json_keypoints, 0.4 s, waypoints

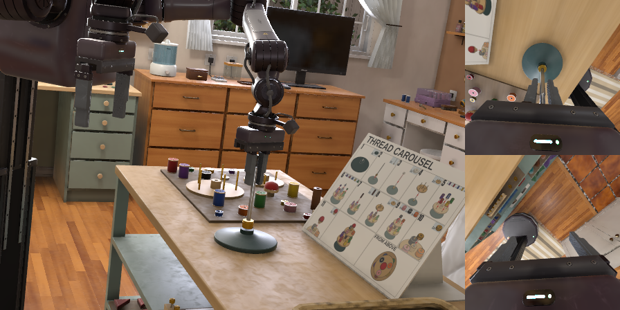R 366 -355 340, -1 0 -100, 0 -100 0, 110. L 502 138 155, -1 0 -100, -54 -84 0, 19. Base. Camera 893 -1320 542, -29 93 -22, 94 32 13
{"right": {"points": [366.7, -355.0, 459.9, 365.9, -290.1, 339.9, 366.1, -420.1, 339.9]}, "left": {"points": [503.9, 137.9, 274.6, 491.8, 121.7, 154.7, 512.9, 154.6, 154.5]}, "base": [0.0, 0.0, 0.000]}

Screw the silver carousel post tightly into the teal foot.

{"right": {"points": [366.5, -355.1, 459.9, 365.8, -290.1, 339.9, 365.8, -420.1, 339.9]}, "left": {"points": [503.8, 138.3, 275.3, 510.0, 119.4, 155.3, 495.5, 155.8, 155.3]}}
